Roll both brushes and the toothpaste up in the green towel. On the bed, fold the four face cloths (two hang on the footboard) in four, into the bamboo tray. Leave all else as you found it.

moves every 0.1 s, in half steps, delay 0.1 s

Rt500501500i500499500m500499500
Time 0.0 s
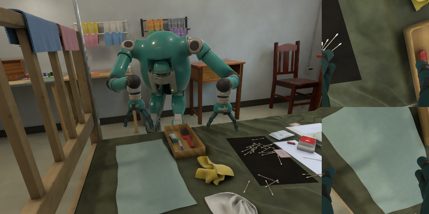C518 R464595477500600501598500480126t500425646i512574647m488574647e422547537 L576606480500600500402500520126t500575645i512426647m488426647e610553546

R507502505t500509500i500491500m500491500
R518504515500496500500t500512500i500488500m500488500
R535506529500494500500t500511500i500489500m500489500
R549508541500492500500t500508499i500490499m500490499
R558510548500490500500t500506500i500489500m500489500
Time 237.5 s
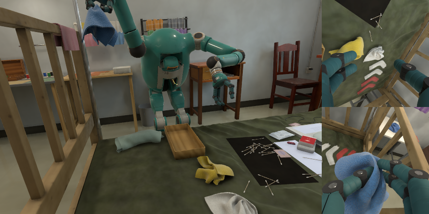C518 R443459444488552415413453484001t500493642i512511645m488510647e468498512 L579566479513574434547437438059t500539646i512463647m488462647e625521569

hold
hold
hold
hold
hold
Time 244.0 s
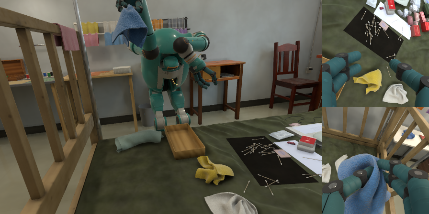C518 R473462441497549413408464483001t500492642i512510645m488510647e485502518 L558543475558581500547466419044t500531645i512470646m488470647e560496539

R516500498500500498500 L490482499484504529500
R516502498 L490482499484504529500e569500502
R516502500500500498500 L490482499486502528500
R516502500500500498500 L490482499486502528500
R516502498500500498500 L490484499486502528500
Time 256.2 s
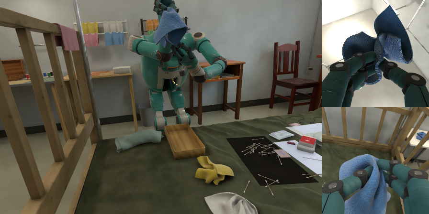C518 R509464451504545411405474482001t500492642i512510645m488510647e504507530 L517495464448429453567500426000t500511647i512494648m488498647e591530552

Lm500525485
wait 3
R498504500 L504502501503500495500
R496512501 L506504501509500491500e531492506
R494520499500500498500 L512508502514498486500
R492526499499500496500 L514510502519498481500
R492528499501500496500 L514512502521498479500
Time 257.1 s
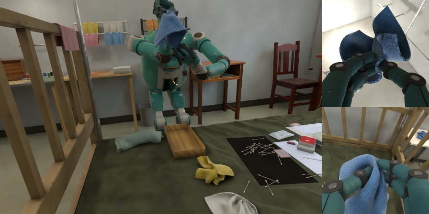C518 R508468451504545411405475482001t500492642i512510645m488510647e504510530 L519496464443437447568500426000t500511647i512494648m488498647e596529554

R492526497 L514510502521498477500
R492526497500500498500 L514510502521498477500
R490526499499500496500 L512510502521498479500
R492526499501500496500 L512510502521498479500
R492526497 L510510501521498477500
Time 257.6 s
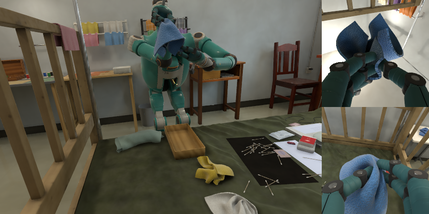C518 R505475450506545411404478482001t500492642i512510645m488510647e503516532 L522500464433462436569501428000t500511647i512494648m488498647e608527559

R492526497502500498500 L510508501521498477500
R492526499501500496500 L508508501521498479500
R492524499 L508508501521498479500e499512506
R492524499500502498500 L506508501521498479500e496506501
R492524497499502496500 L504506499523498476500e499490494
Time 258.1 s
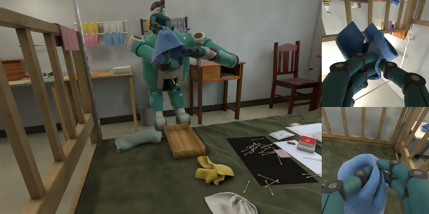C518 R503482450507546411404480482001t500492642i512510645m488510647e502522534 L525503464430493429571500429000t500510647i512494648m488498647e612527561

R494524499 L504504499521498477500
R492524499502500498500 L502504500515496476500
R494522499502500498500 L500506500508496473500
R494522499501500496500 L498504498504498471500
R494522499501500496500 L500504498504498469500i500523487
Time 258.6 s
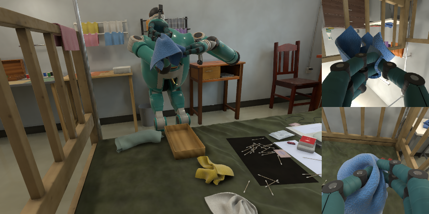C518 R501489449508546412403484482001t500492642i512510645m488510647e501527536 L525505464433518428572491431000t500508646i512497646m488498647e613520558

R494522499501500496500 L500506498504498469500
R494522499 L500504498502498469500
R492522499502500498500 L500504498502498469500
R492520499501500496500 L498502498504498469500
R494520499501500496500 L497504496504496469500
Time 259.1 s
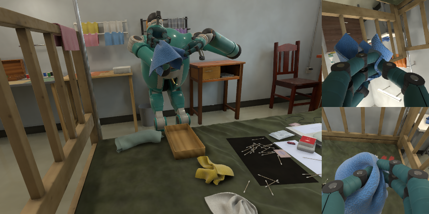C518 R499494449510547412402487482001t500492642i512510645m488510647e501531538 L526507464443537427568472432000t500508646i512498646m488498647e612509553

R494520499502500498500 L497504496502496469500
R494520499502500498500 L497504496502498469500
R494520499501500496500 L497504496504498469500
R494520499501500496500 L497504496504498469500
R494520499501500496500 L495502497502498469500
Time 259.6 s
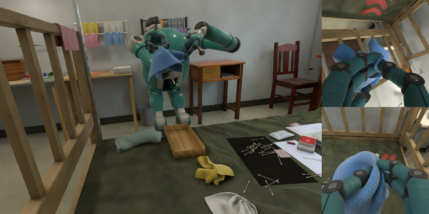C518 R498500449511548413402490482001t500492642i512510645m488510647e500534540 L526509462458553427559455433000t500508646i512498646m488498647e607500549

R496518499 L495502495502498469500
R494518499502500498500 L497504494504496469500
R494520499502500498500 L497504494504496469500
R494520499501500496500 L495502495502498469500
R494518499501500496500 L495502493502498469500
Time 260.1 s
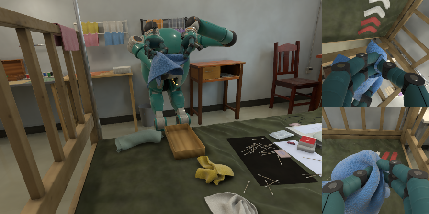C518 R497505448513549414402493482001t500492642i512510645m488510647e499536542 L525510461475564427548443433000t500508646i512498646m488498647e601492545

R496516499501500496500 L495502493502498469500t500470481
R496514499 L497502494502498471500
R496514499502502498500 L497500494502498475500
R498510500 L497500496501498482500
R498508500 L498500498500498488500
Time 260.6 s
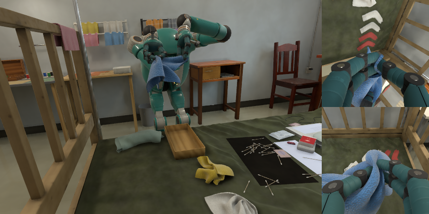C518 R495509448513550414402496482001t500492642i512510645m488510647e499538543 L525510459492569428533434433000t500508646i512498646m488498647e591485542

L500500498501498494500
hold
hold
hold
hold
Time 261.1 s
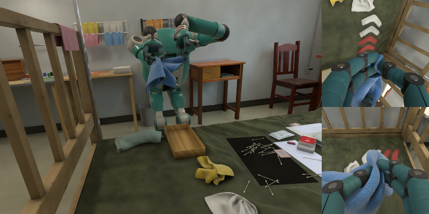C518 R495509448513550414402496482001t500492642i512510645m488510647e499539544 L525510459496570429531433433000t500508646i512498646m488498647e588484541

hold
hold
hold
hold
hold
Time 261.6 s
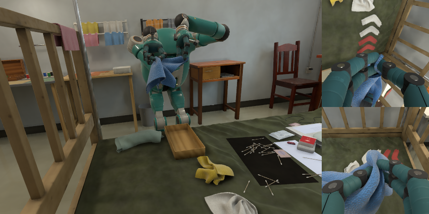C518 R495509448513550414402496482001t500492642i512510645m488510647e499539543 L525510459496570429531433433000t500508646i512498646m488498647e588484541

hold
hold
hold
hold
hold
